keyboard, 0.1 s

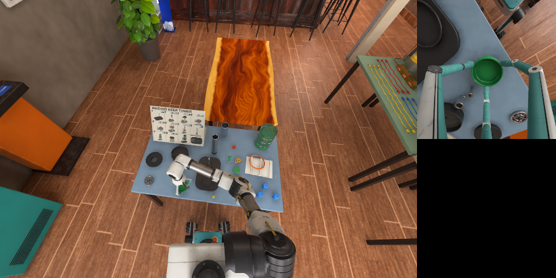R -183 1178 348, 0 100 0, -96 0 -29, 73, tips 0 -41 199, 38 22 199, -38 22 199. Base. Camera 1217, 0 85 53, 100 0 0

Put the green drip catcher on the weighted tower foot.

> d4 r5 w1 x14
